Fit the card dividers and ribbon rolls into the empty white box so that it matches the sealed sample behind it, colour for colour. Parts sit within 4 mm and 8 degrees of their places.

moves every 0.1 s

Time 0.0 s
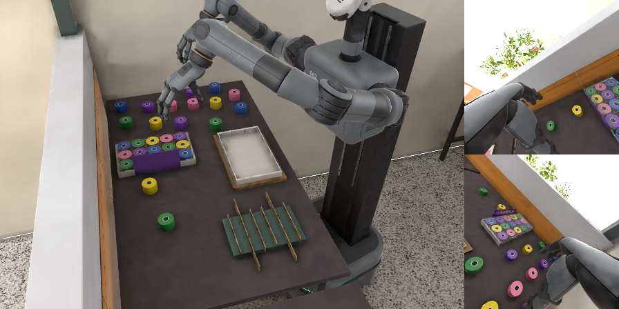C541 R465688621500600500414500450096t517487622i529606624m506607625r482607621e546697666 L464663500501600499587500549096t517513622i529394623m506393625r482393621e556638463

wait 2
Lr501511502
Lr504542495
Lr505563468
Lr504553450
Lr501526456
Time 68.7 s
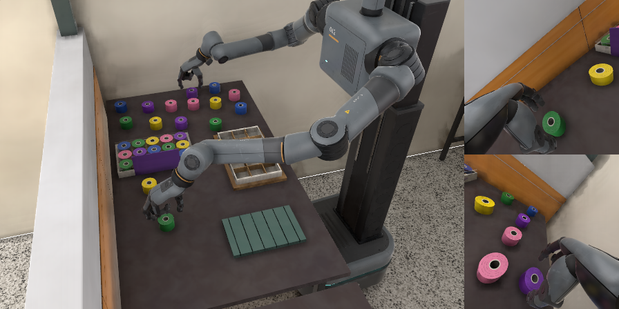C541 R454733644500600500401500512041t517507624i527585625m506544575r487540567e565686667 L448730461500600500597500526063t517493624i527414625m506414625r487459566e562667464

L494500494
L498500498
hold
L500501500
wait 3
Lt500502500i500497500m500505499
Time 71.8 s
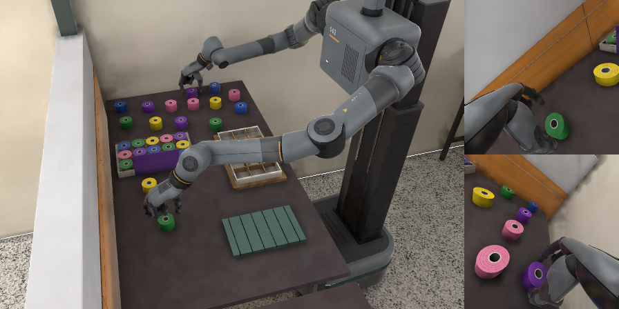C541 R454740645500600500401500512033t517512624i527580625m506544575r487540567e566688665 L447730460500600500597500526043t517494623i527413625m506456575r487459566e560667466

R500502500t500502500i500495500 Lt500498500
Rt500503500i500495500
Rt500504500i500495500
Rt500504500i500495500
Rt500502500i500497500m500500499
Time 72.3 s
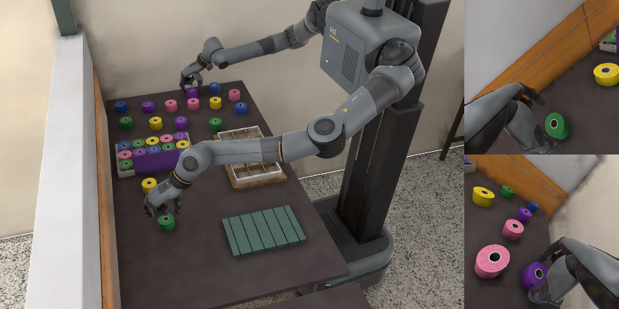C541 R454740645500600500401500512028t517514624i526574625m506544575r487540567e566688665 L447730460500600500597501526041t517492623i527414625m506456575r487459566e560667466

R500499500t500505500i499494499m500500498r500500498
R500492500t500510499i499490498m500500497r500500497
R501484498t501511499m500500497
R502476491500498500500t501513499i499489498m500500497r500500497
R504472481500496500500t502512499m500500497r500500497
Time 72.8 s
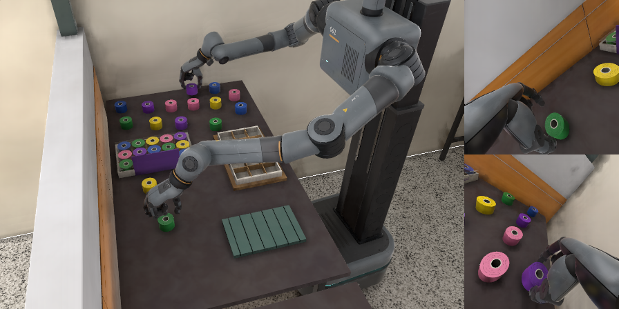C541 R455732642499600500401499510027t516515624i526573625m506544571r487540563e566687666 L447730460500600500597500526041t517492623i527414625m506456575r487459566e560667466

R508476462500492500500i499488498m500500497r500500497
R512485445500488500500m500500497r500500497
R513492436500486500500
R512497434500486500500t503511498m500500497r500501497
R513500435500486499500
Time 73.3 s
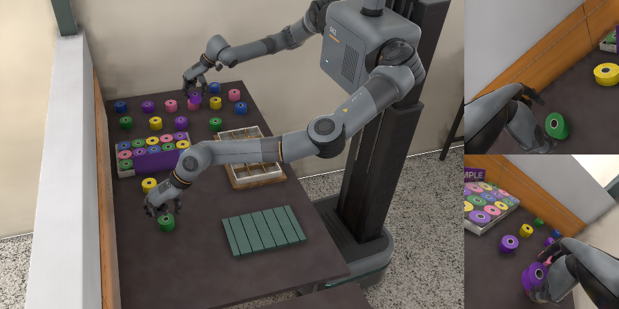C541 R461726611499600500401499487027t516515624i526573625m506544567r487541559e562689664 L447730460500600500597501526041t517492623i527414625m506456575r487459566e560667466

R515500435500485499500
R518500436500484500500m500500497r500501498
R520499437500484500500
R525499438499483500500
R528500440499483500500
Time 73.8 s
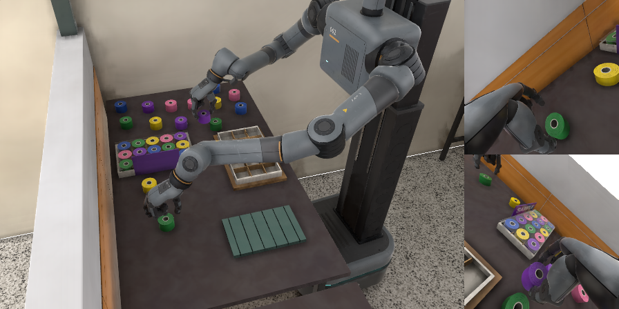C541 R471726580499600501408500461027t517515623i526573625m506544564r487542557e554693655 L447730460500600499597500526041t517492623i527414625m506456575r487459566e560667466

R533500442499483500500
R537500444500483499500
R540500446500483499500
R543499449499483500500
R546500452499484500500
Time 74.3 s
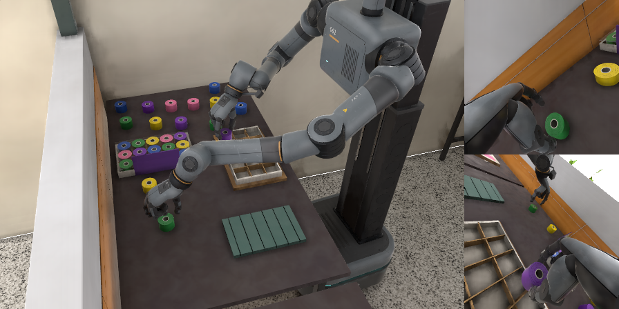C541 R494726547499600500427500432027t517515623i526573625m506544564r487542556e549698645 L447730460500600500597500526041t517492623i527414625m506456575r487459566e560667466

R548500454500486500500e494508480
R550500456500487500500
R550500457500487499500
R549501457499487499500
R546502460499489499500
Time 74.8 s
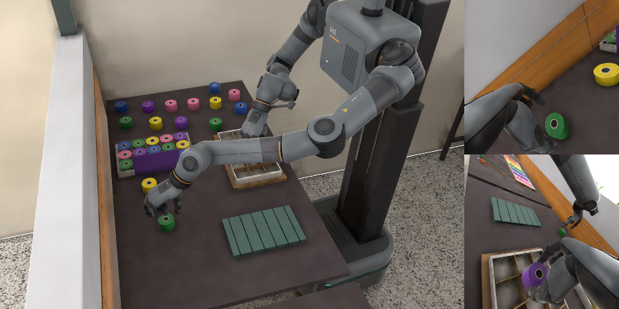C541 R521726523499600500446500416027t517515623i526573625m506544564r487542556e547703631 L447730460500600500597500526041t517492623i527414625m506456575r487459566e560667466

R535503470500493500500
R523504481500497500500
R511503490
R506501495
hold
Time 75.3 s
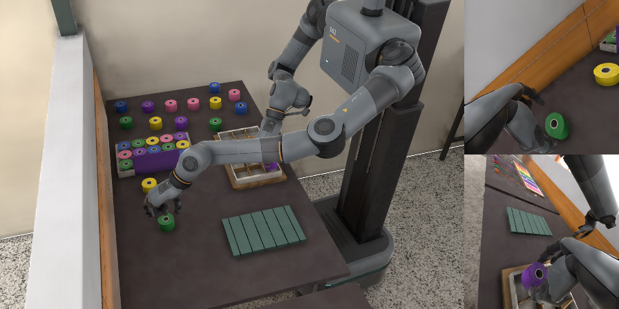C541 R530728516499600500450500414027t517515623i526573625m506544564r487542556e548706623 L447730460500600500597501526041t517492623i527414625m506456575r487459566e560667466

hold
R500500500
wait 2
R502500504
R503499507
R502501506
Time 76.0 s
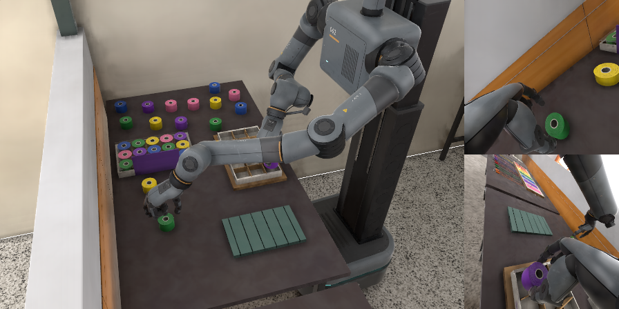C541 R531728517500600500450500414027t517515623i526573625m506544563r487542556e549706624 L447730460500600500597500526041t517492623i527414625m506456575r487459566e560667466

R501504502
R501509500
R500512500
R500513500
R500514501
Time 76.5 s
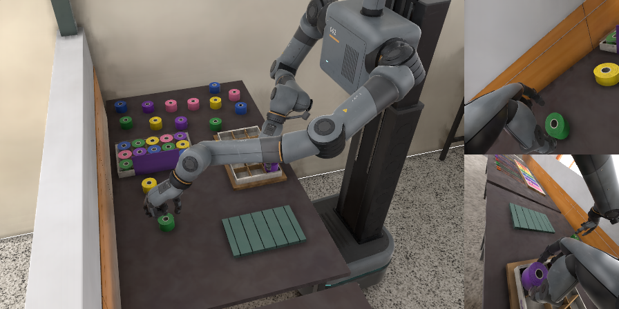C541 R532733518500600500450500414027t517515623i526573625m506544563r487542556e550706626 L447730460500600500597500526041t517492623i527414625m506456575r487459566e560667466

R500512500
R500509500
hold
hold
hold
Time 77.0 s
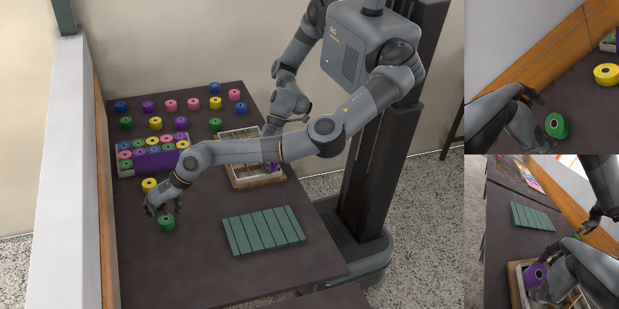C541 R531736517499600499450499414027t517515623i526572625m506544564r487542556e551707627 L447730460500600500597501526041t517492623i527414625m506456575r487459566e560667466

hold
hold
R500502501t501506500i499495499r500501500 L500507501
R500501501t500499500i500499500r500500501 L501515501501499499500t500498500i500503500
Ri500501500r500499500 L501519501t500496500i499506500
R500500500t500499500i500502500r500499500 L500517501500500500500
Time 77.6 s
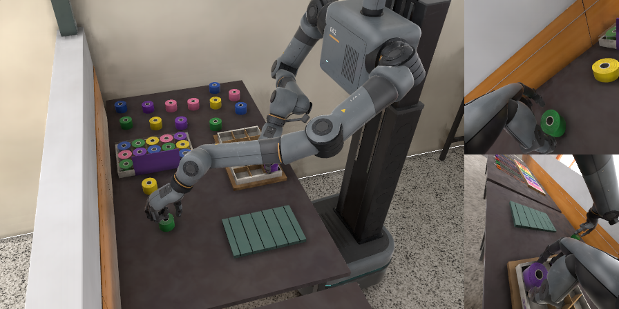C541 R531735518500600499450499414029t516513623i526573625m506544564r487542557e551707627 L447735460501600501596499527038t517491623i527417625m506456575r487459566e559668469

R500497500t500499500i500503500 L500512500t500497500i500505500
R500492500t500498500i500503500 L500506500t500497500i500505500
R501485500t501495500i501508500m500499504r500500504 Li500505500
R499482502t501499500i501504500m500499507r500499505 L500501500t500497500i500505500
R486487510500503500500t501495500i501508500m500500509r500500507 Lt500496500i500505500
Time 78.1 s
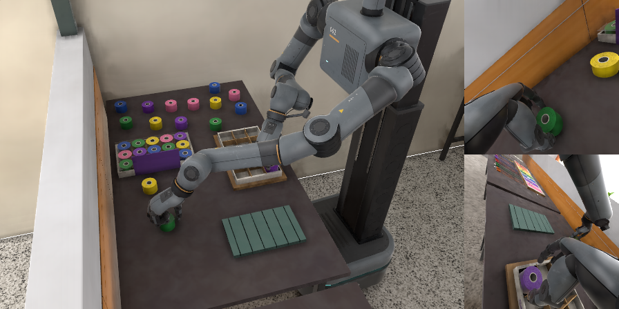C541 R531730518500600500450500414036t517509623i527580625m506543567r487541560e550706626 L447738460500600500596500527030t517487623i526424625m506456575r487459566e559670471

R471496520500507500500t500497500r500499506 Lt500496500i500501500
R458500530500510500500t500498500m500501504 Lt500498500i500502500
R450500536500514500500m500500502r500500503e497491525 L500498500t500495500i499506499m500500498r500500499
R447501539500517500500m500500502 L500492500t501491499i499510498m500500497r500500497
R446500540500520500500r500500501 L501484501t501490499i499510498m500500497e504492488
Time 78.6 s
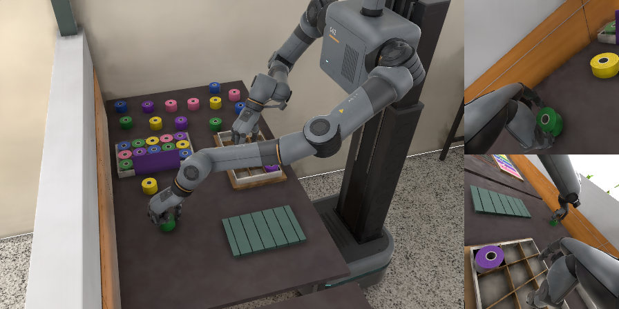C541 R508729534500600500432500426041t517507623i527585625m506543574r487540566e549702636 L447737460500600500596500527028t516486624i526426625m506456573r487459565e559669470

R448500540500522500500 L507477507500502500500t501488499i499511498m500500497r500500497
R449500539500524501500 L515475515500505500500m500500497r500500497
R448500540501527501500 L527479527500510500500t502489499m500500497
R449500540501527500500 L538485538500514500500m500500497r500500497
R449500540500524501500 L544491545501516500500e533500471
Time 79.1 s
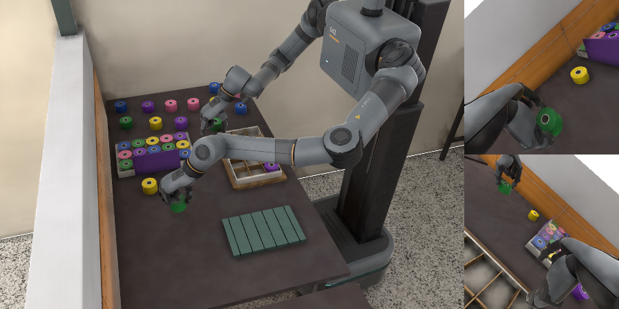C541 R479729556501600500406501465041t517507623i527585625m506544575r487540567e549701639 L458726472500600499599500513027t516485624i526427625m506456569r487459561e571667455

R449500541500521501500 L545495547501517499500m500500497r500500497e529498477
R448500542501519501500 L546498548501518499500
R449501542501518500500e485491499 L545498547501518499500m500500497r500499498
R451501542500518500500e484490498 L545498546500518499500
R451500543500518501500e483490495 L545498547500518499500
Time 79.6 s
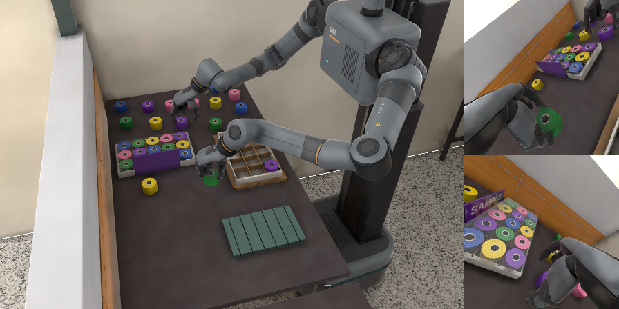C541 R452730578501600500400501500041t517507623i527585625m506544575r487540567e542697639 L483724497499600499598501481027t516485624i526427625m506456565r487459558e585667445

R451500544500519501500e481490492 L546499548501517499500m500499499r500499499
R452500544500519501500e479488490 L545498547501516499500
R453500544501518501500e477486489 L544499546500515499500
R452500545501518501500e474483487 L542500543500514499500
R453501545500518501500 L532503532501510499500
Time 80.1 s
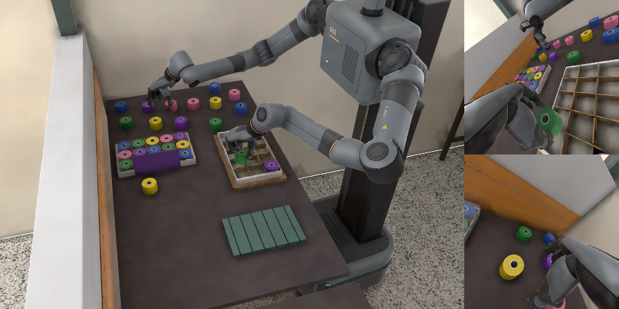C541 R425730603501600500406501535041t517507623i527585625m506544575r487540567e530690633 L507724521500600499589500454027t516485624i526427625m506455564r486458557e591669444

R457502542500516501500 L519503520
R468503530501510501500 L510503511
R480503518501504501500 L505502506
R489502510
R494501505 L501499501
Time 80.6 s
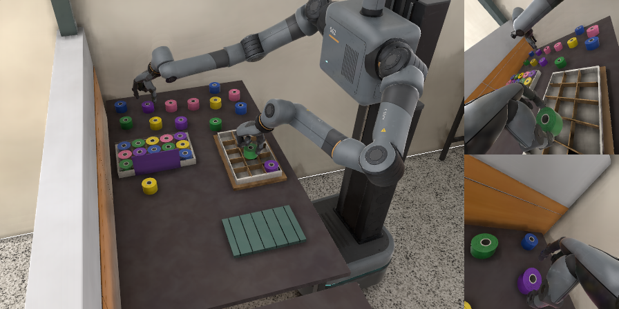C541 R409731618500600499413500550041t517507623i527585625m506544575r487540567e520681626 L513725527500600500587500451027t516485624i526427625m506455564r486458557e591672445

hold
hold
hold
hold
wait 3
R500500499
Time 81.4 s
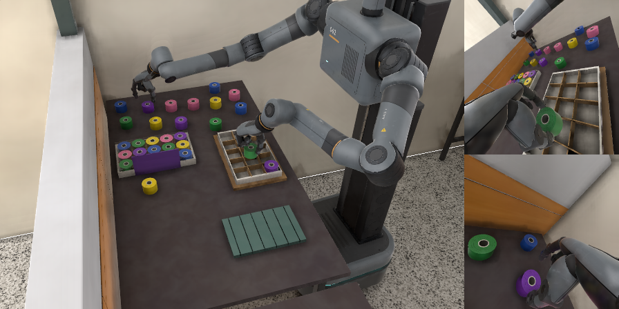C541 R409731619500600500413500549041t517507623i527585625m506544575r487540567e520681625 L513724528500600500587500451027t516485624i526427625m506455564r486458557e591671445

hold
hold
hold
L503504499
L506507499t503489499
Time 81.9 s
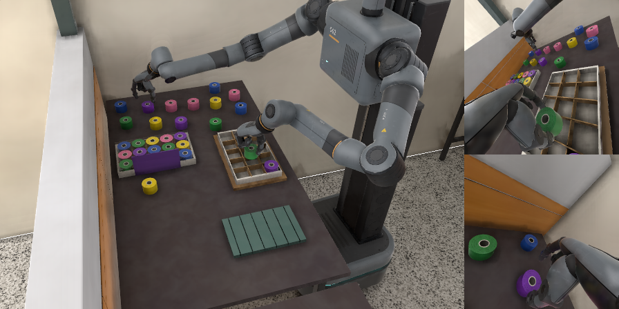C541 R409732618500600500413500549041t517507623i527585625m506544575r487540567e519681625 L514726527500600501587500451027t516485624i526427625m506455564r486458557e592672445

L505508499
L502507500
L500509500
L500511500
L500513500
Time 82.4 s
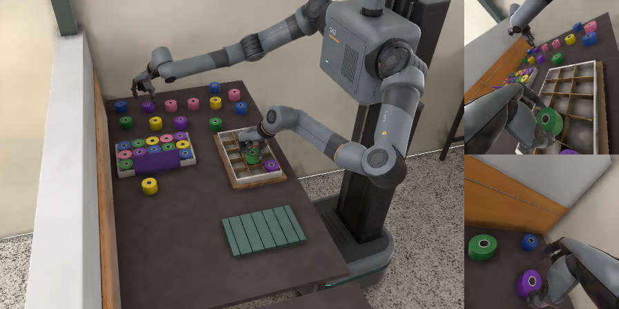C541 R409732618500600500413500549041t517507623i527585625m506544575r487540567e519681625 L515731527500600500587500451028t517485624i526427625m506455564r486458557e593674445

L500514500
L500512500
L500509500
hold
L501502500
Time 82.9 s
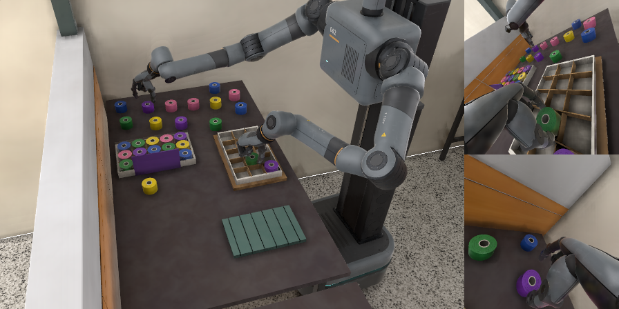C541 R409731618499600500413500549041t517507623i527585625m506544575r487540567e519681625 L514735527500600501587500451028t517485624i526427625m506455564r486458557e594677446

hold
hold
hold
R503506501 Lt501494499i500505499
R505512502t500502500i500498500 L501500499499501500500t501500500i500501500
R504516501500501499500t500504500i500496500 Lt500501500i500499500
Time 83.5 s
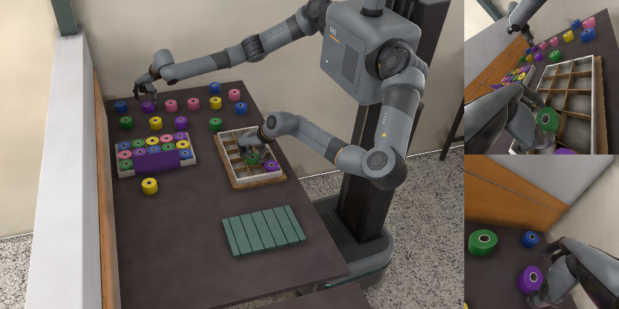C541 R410735619500600500413500550040t517508623i527584625m506544575r487540567e520682626 L515735527500600500587500450029t517486624i526426625m506455564r486458557e594676446

R501516500 L500500500t500502500i500499500
R500512499t500504500i500495500 L500497500t500502500i500498500
R500506500t500503500i500495500 L500492500t500502500i500497500
Rt500503500i500495500 L500485500t500504500i501494500m500501504r500501504
Rt500503500i500495500 L497481499t500501500i501496500m500501507r500501505
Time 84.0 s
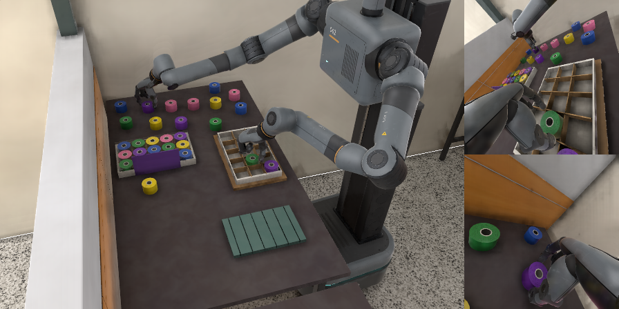C541 R410739619500600500413500550032t517512623i526577625m506544575r487540567e520683624 L515732527500600500587500450034t517489624i526422625m506455564r487458557e594675446

R501500500t500503500i500494500 L484485490t500504500i501493500m500502507r500501505e491485496
Rt500504500i500494500 L470491479m500500506r500501505e486482497
Rt500501500i500498499 L455493469m500500504r500501505
R499499500t500506500i499495499m500500499r500500499 L447493464i500498500m500499503
R500493500t501510499i500491498m500500497r500500497 L444491463
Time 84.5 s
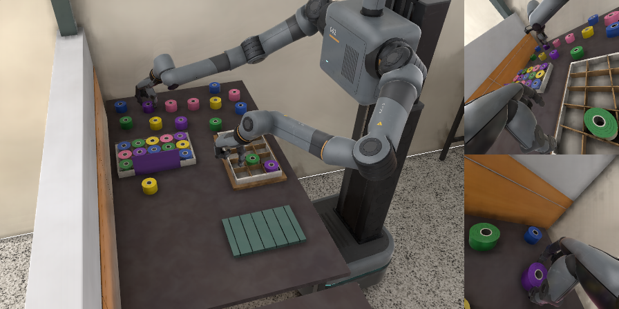C541 R410739619500600500413500550028t517514624i526574625m506544574r487540566e520683624 L493726513500600500587500450041t517493624i527415625m506456574r487460566e586666445

R501484499500499500500t501511499i499490498 L444491463500501500500r500500501
R507476493500496500500t501512499i499489498m500500497r500500497 L445491463m500500501
R516472484500493500500m500500497r500500497 L448491465
R530477470500486500500t502511499i499489498m500500497r500500497e520514524 L461493473
R541485458500479500500m500500497r500500497e526517525 L475496483
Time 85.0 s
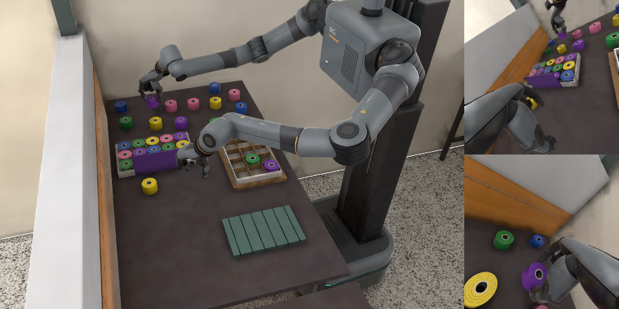C541 R420727609500600500406499535027t516515624i526573625m506544569r487540561e526686632 L467722496501600500586499449041t517493624i527415625m506456575r487460567e571660451

R548492452500476500500e527517521 L487498491
R549496449500476499500m500500497r500501497e524515516 L494499495
R549499448500475499500 L498500497
R549500448500473499500
R549500448500472499500m500500497r500501498
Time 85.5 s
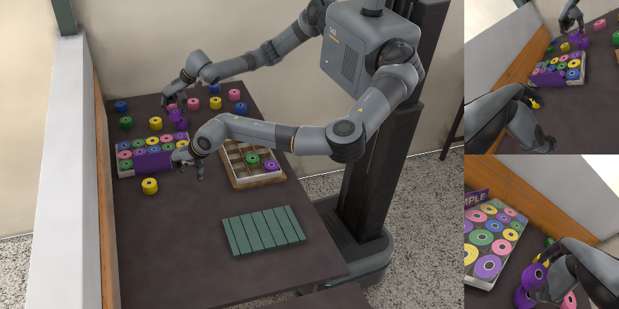C541 R446725581499600501401499489027t516515624i526573625m506544566r487541558e539694640 L464721494500600500586500449041t517493624i527415625m506456575r487460567e569659453

R549499449500473499500
R549499449500472499500
R549500448499472498500
R549500447499473499500e500501498
R549499448500474499500
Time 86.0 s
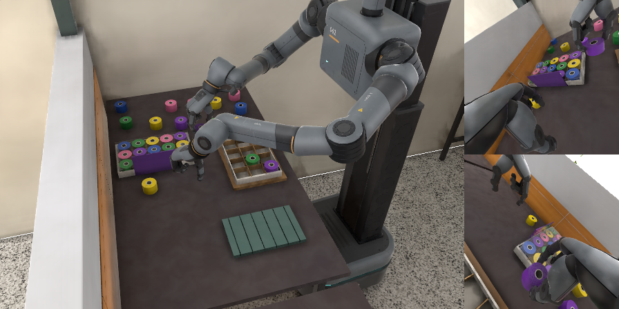C541 R473725554499600500418500442027t516515624i526573625m506544564r487542556e543697641 L464721494500600500586500449041t517493624i527415625m506456575r487460567e569659453

R549499449500475499500
R548499449499477499500
R548500449499478499500
R546501452500480499500
R535502463500487500500
